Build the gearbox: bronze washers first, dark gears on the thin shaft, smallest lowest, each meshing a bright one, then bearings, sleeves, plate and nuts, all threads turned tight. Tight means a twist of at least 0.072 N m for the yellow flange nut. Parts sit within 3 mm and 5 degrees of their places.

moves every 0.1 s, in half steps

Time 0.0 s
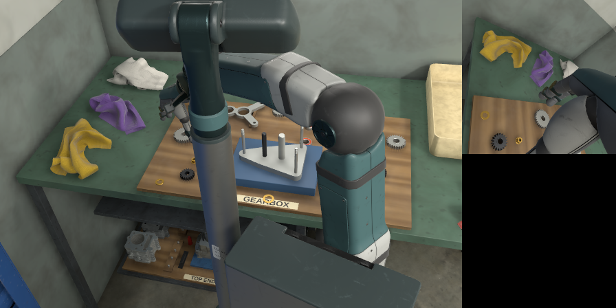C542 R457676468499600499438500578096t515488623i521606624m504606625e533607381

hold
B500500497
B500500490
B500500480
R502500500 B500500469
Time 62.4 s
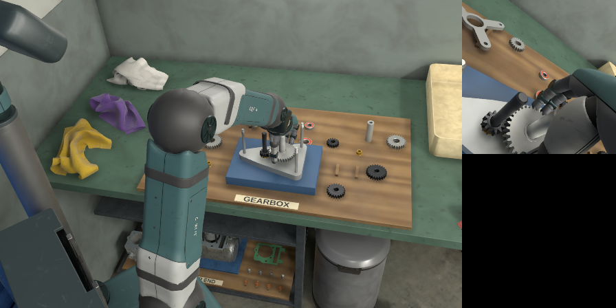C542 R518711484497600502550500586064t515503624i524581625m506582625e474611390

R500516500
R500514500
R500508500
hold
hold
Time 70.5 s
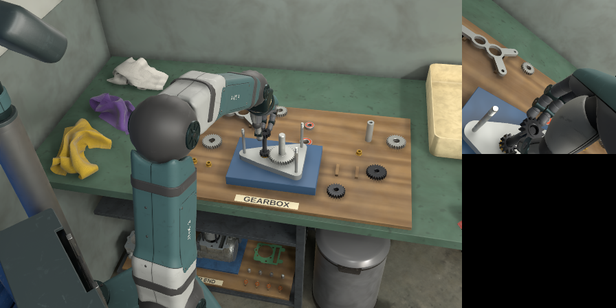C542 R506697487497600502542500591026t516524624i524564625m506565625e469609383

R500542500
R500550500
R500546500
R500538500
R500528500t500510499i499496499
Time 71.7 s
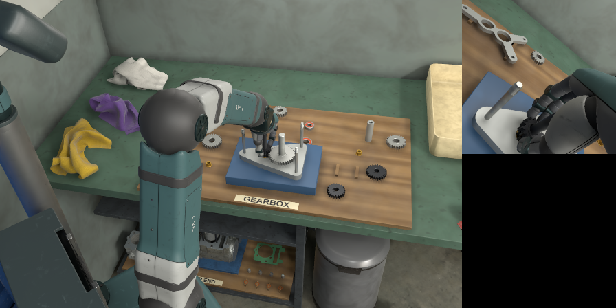C542 R506710487497600502542500591026t515524625i524564625m506566625e471610389

R500484500t500498500i500502500m500502500
R498470502t500496500i500504500m500504500
R488448507500496500500t500491500i500513500m500511500
R475432515500494500500t500480499i500524500m500523500
R456426528500490500500t500477499i500528500m500525500
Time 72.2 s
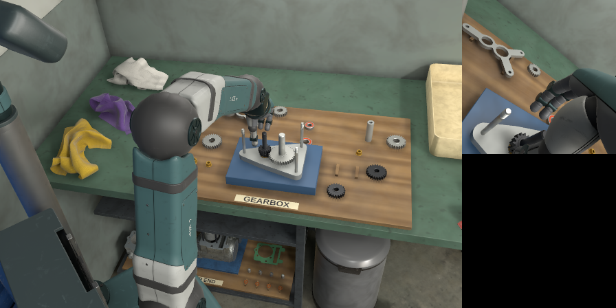C542 R503698489497600502539500592058t515509625i524582626m506582625e469609385

R438436539500484500500t500483499m500519500
R423470548500480500500
R415508553500480500500
R411534555500480502500
R411546553500482502500
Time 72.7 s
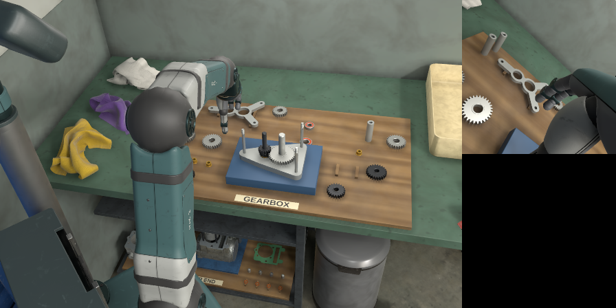C542 R483696502497600501523500597085t515497624i524596625m506596625e467610390

R413552551500482500500
R415554551500482500500
R415552551500484500500
R415550551502484500500
R417552549502484500500
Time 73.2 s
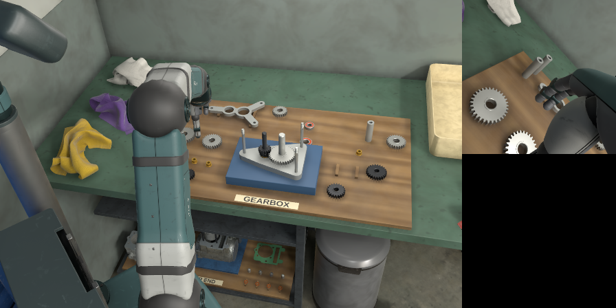C542 R461710515497600500507500600085t515497624i524596625m506596625e463617406

R421552548502486500500
R438544537502490502500
R457536524502494502500
R477520511
R492506504500498500500
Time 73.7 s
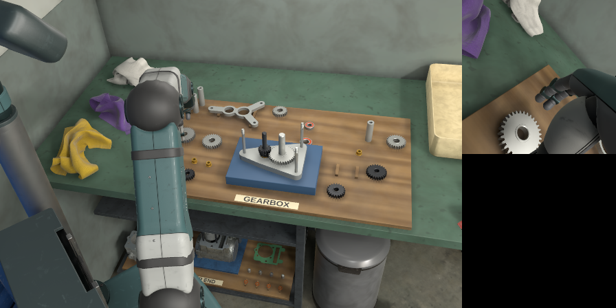C542 R450719522496600500500500600085t515497624i524596625m506596625e459624416

hold
hold
R500518498t500507500i500494500m500495500
R500532498
R500534498t500507500i500494500m500495500
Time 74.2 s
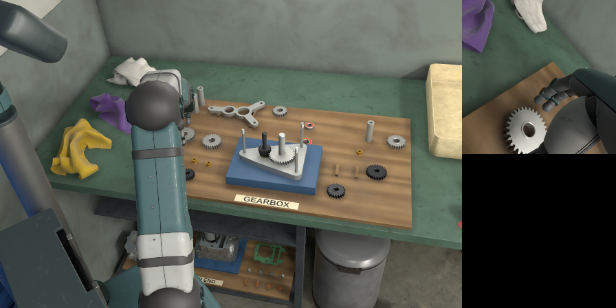C542 R450723522497600500500500600074t515502624i524591625m506592625e459625417

R500522500t500507500i500494500m500495500
Rt500507500i500494500m500495500
Rt500506500i500494500m500495500
R500504498t500506500i500494500m500495500
Rt500500501i500494500m500495500
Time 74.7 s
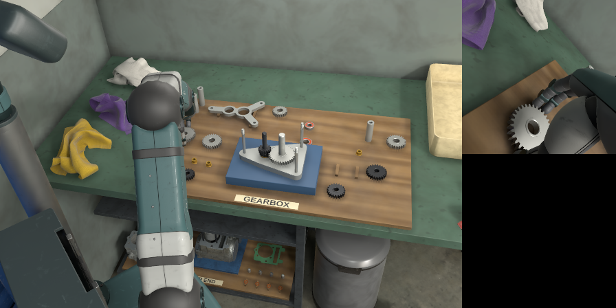C542 R450725522497600501500499600062t515509624i524584625m506588625e459626418

Ri500499500m500495500
Rm500495500
Rt501499500i500501500m500495500
Rm500495500
Ri500499500m500500501
Rt500504500i500497500m500499500
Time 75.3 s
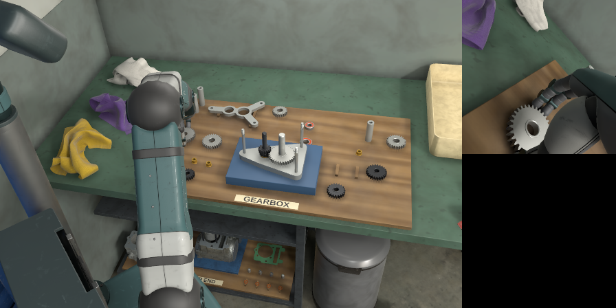C542 R450725522497600501500499600062t515507625i524584625m506583625e459626418

Rt500509500i499495500m500497500
Rt500512500i499494500m500495500
hold
R500502498t501512499i500493499m500493499
R500496498
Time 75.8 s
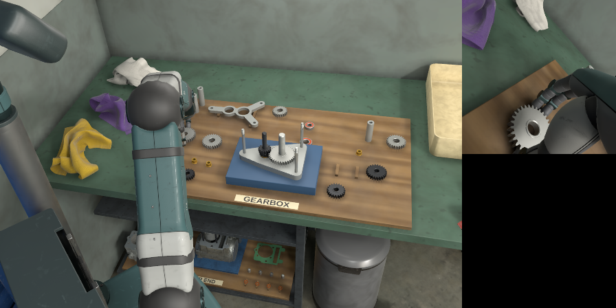C542 R450725522497600500500500600057t515510625i524582625m506582625e459626418

R502486498
R506470496500502500500i499493500
R517456491
R539448478500508500500
R560444465500512500500
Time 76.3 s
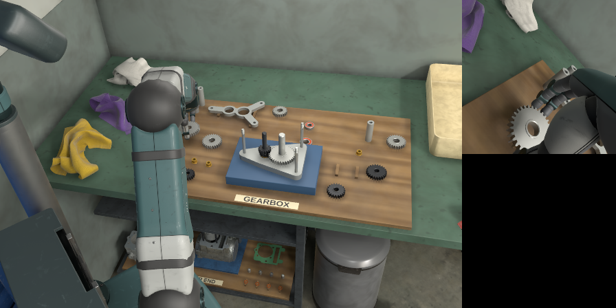C542 R455716519496600500504500600057t515509624i524581625m506582625e460622413

R575442456500514500500
R581444452498516500500
R583444455498516500500
R585444455500516500500
R585444453500516500500
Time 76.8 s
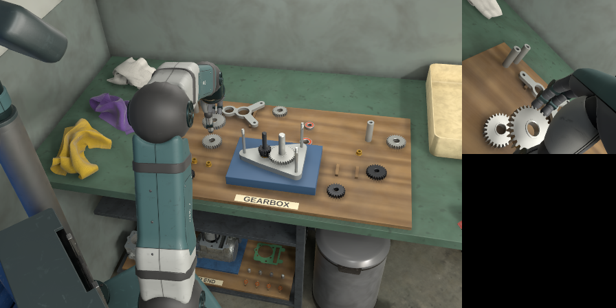C542 R476701507496600501518500598057t515509624i524581625m506582625e465614399

R587444451500518500500
R589450451500518500500
R591460449498520500500
R593476449498520500500
R597490447500522500500
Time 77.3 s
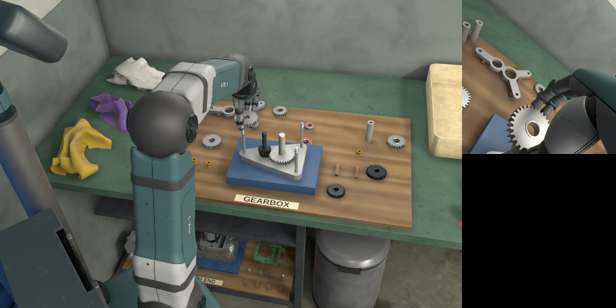C542 R498692494496600502535500594057t515509624i524581625m506582625e468609386

R597500445500522500500
R595502447500522498500
R576504458498516498500
R558502469498512500500
R533500482
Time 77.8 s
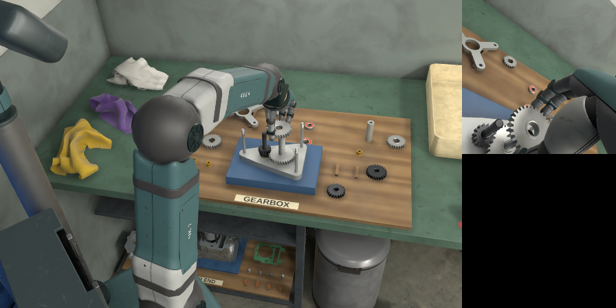C542 R517692484496600502549500587057t515509624i524581625m506582625e470608382

hold
hold
R502500500500500500500
hold
hold
R500506502
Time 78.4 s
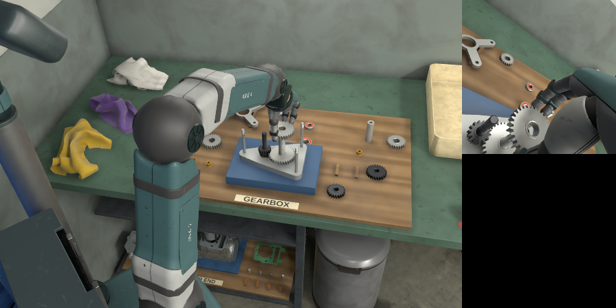C542 R518693483497600501550500587057t515509624i524581625m506582625e471608382

R500514502
R500518502
R500518500
R500520500
R500526500
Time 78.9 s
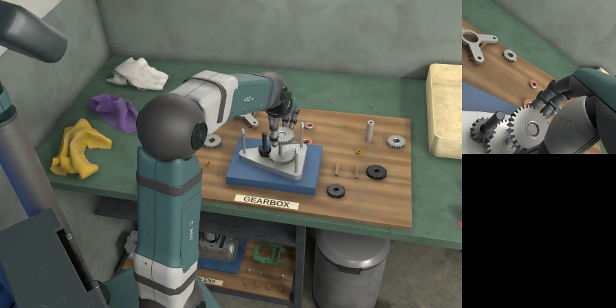C542 R518698484497600501550500587057t515509624i524581625m506581625e471609384

R500534500
R500540500
R500536500
R500528500
R500522498
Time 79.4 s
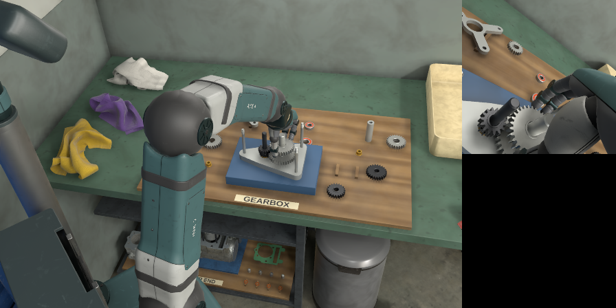C542 R518706484497600501550500587057t515509624i524581625m506581625e473610388

R500520500
R500516500
R500514500
hold
hold
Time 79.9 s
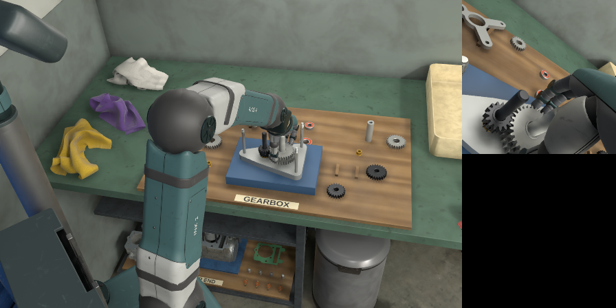C542 R518710484497600501550500587057t515509624i524581625m506581625e474611389

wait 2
Rt501506500i499497500m500498500
R500496498t500501500i500500501m500499500
R500484498t500498500i500502500m500502500
R496468500t500496500i500504500m500504500
R478448499500494498500t500494500i500508499m500507500
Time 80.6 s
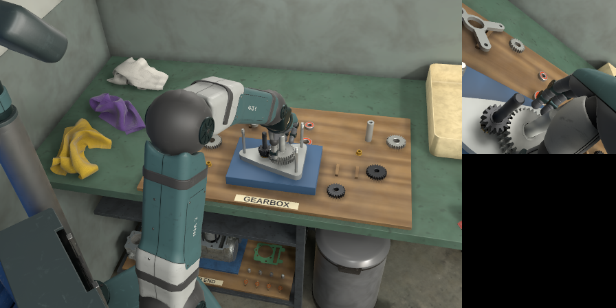C542 R517707484497600501550500587061t515507624i524583626m506583625e473610388

R452436497500488498500t500496500i500506500
R424440496500484498500t500499500
R404450497500478498500
R392460498498474498500
R388470498498472498500
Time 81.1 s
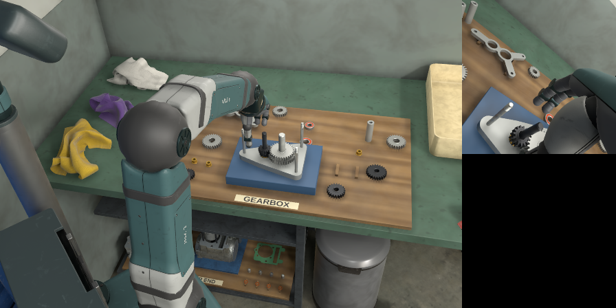C542 R498693483499600501535499594070t515504624i524589626m506589625e466607377

R388500496498472500500
R390530496498474500500
R392554498498474500500
R394562498500472498500
R398566496500474498500
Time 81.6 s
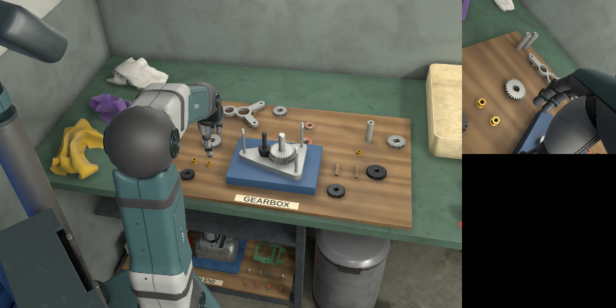C542 R472700482501600500511500599070t515504624i524589626m506589625e462607375

R404566497500476500500
R422558498500480500500
R442544497500486500500
R468524498500492500500
R486508499
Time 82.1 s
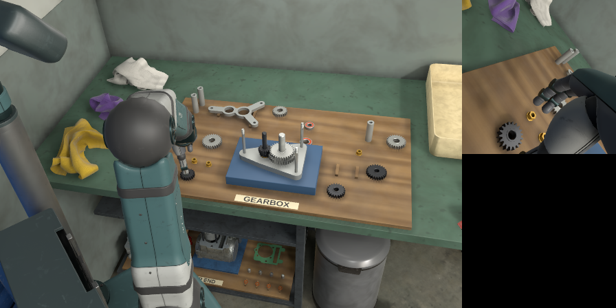C542 R455713481502600500495500600070t515504624i524589626m506589625e461608381

hold
hold
hold
hold
R500532500t500511500i500490500m500489500
R500560500
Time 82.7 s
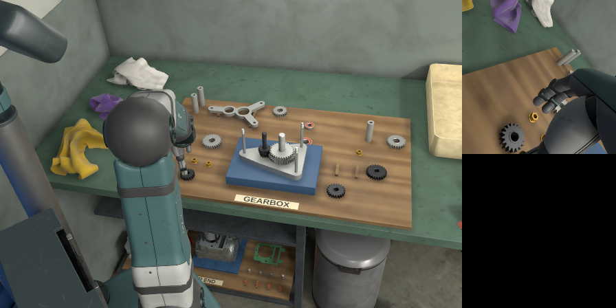C542 R455715481502600500495500600067t515506625i524587626m506587625e461608383

R502550500i500491500m500495500
R500518500t500503500m500497500
R500500498
R500500500t500504499i499497499m500495499
R500504500t500501500i499499500m500499500
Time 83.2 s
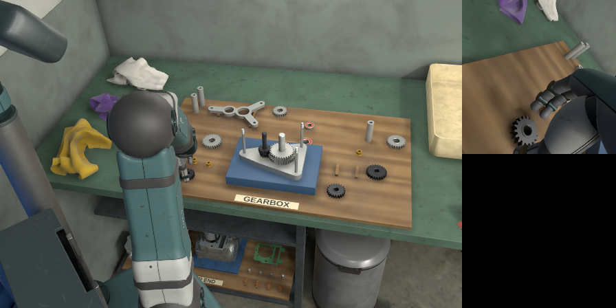C542 R455722481502600500495500600048t515515624i524578626m506578625e461609387

R500508500
R500514500i500501500
R500518500
R500514500
R500508500
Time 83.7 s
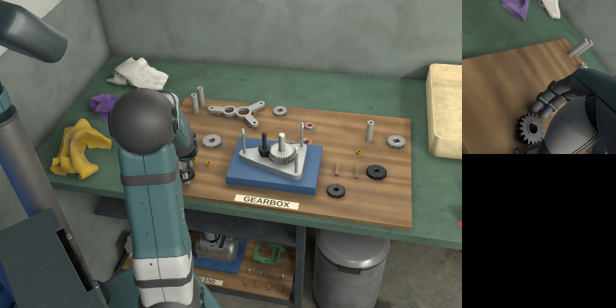C542 R455725481502600500495500600048t515515625i523578625m506578625e461610390

hold
hold
Rt500506500i500495500m500495500
hold
hold
Rt500505500i500495500m500495500
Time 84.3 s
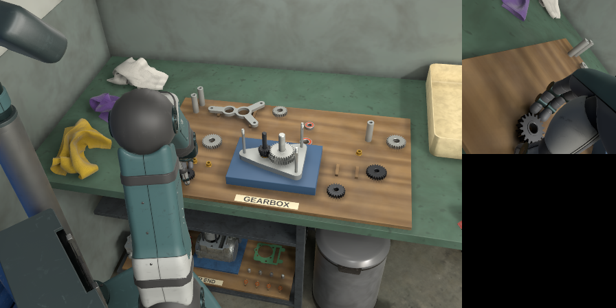C542 R455725481502600500495500600041t515517625i523574625m506573625e460610390

R502506500t500505500i500495500m500495500
Rt500505500i500495500
Rt500506500i500495500m501495500
Rt500507499i500495500m501495500
R500506500t500503499i500499500m501500500
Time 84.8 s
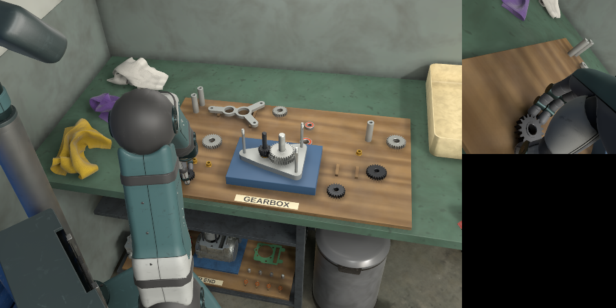C542 R455725481502600500495500600035t515518625i524568626m507567626e461610390

Rt500508498i500498499m500499499
Rt501512498i500497499m499497498
Rt501515498i499495499m499495498
R502500500t501514498
R502492500i499494499m500494499
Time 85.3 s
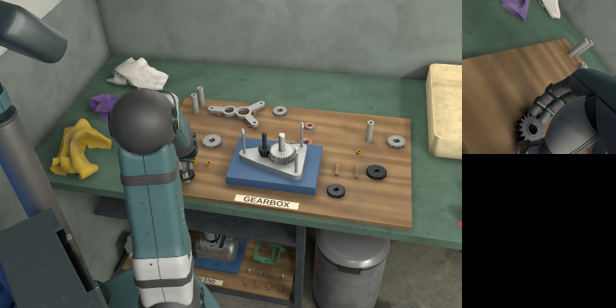C542 R455725481502600500495500600032t515521624i524568625m506568625e461610390

R502478500m500494498
R506460498500502500500
R522446501500506500500
R546436505500512500500
R568430508500516500500
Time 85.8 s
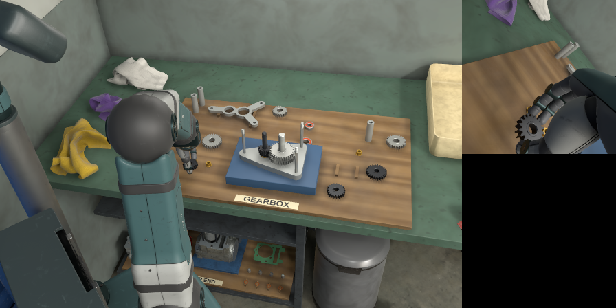C542 R458716481502600500498500600032t515521624i524568626m506568625e461608382

R580426506500518500500
R586426509500520500500
R588428507500520500500
R592434509500520500500
R596442507500520498500
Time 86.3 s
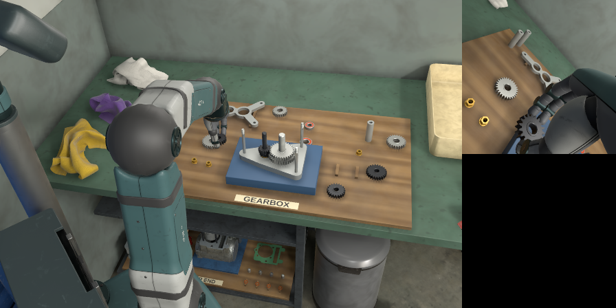C542 R480696483501600500517500599032t515521624i524568626m506568625e463607375

R602460510500520498500
R606484508500522500500
R598502507500520500500
R576512504500514500500
R550512503500508498500
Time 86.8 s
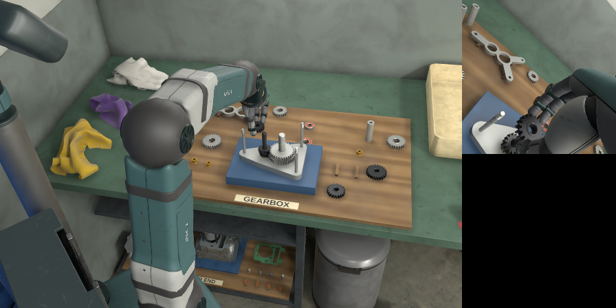C542 R504691486501600499534500594032t515521624i524568626m506568625e467608380

R524508499
hold
R502500498
hold
R502504502
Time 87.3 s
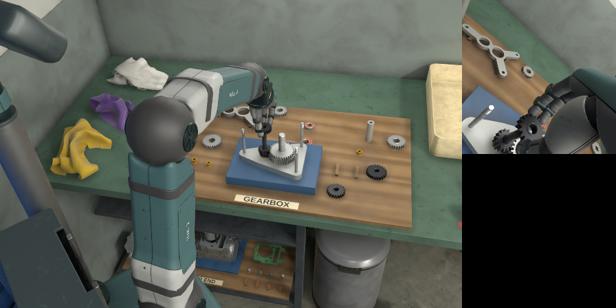C542 R507692486502600499535500594032t515521624i524568626m506568625e468608381

R502510504
R502516504
R500518502
R500522500
R500532500
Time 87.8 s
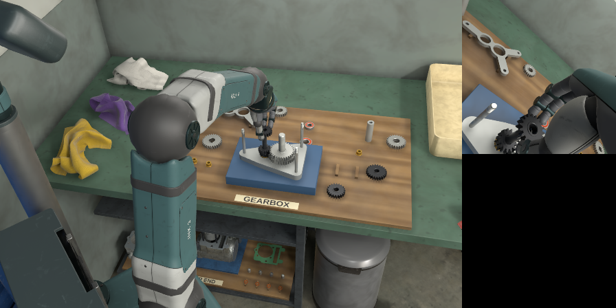C542 R507696486502600500535500594032t515521625i524568626m506568625e469609383

R500544500
R500546500
R500540500
R500530500
R500516500
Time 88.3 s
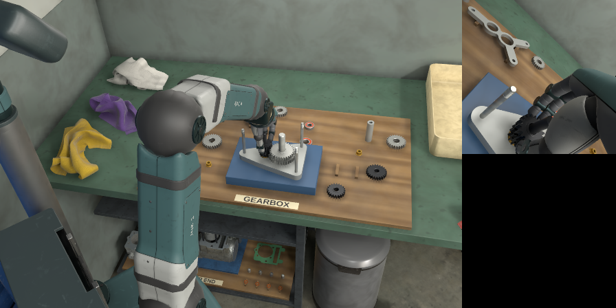C542 R507707487502600499535500594032t515521625i524567626m506567625e471610388

hold
hold
hold
R500498500t501507499i500497499m500497499
R500494500t500499500i500499500m500499500
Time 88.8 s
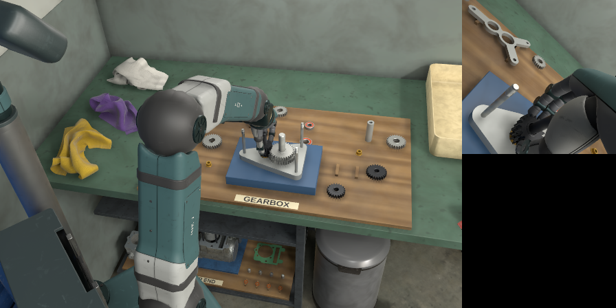C542 R507707487502600499535500594032t515520625i524568626m506568625e471610388

R500484500t500498500i500502500m500502500
R498468502t500496500i500504500m500504500
R483446511500498500500t500491500i500513500m500512500
R467432524500494502500t500480500i500524500m500524500
R444438541500490502500t500484500
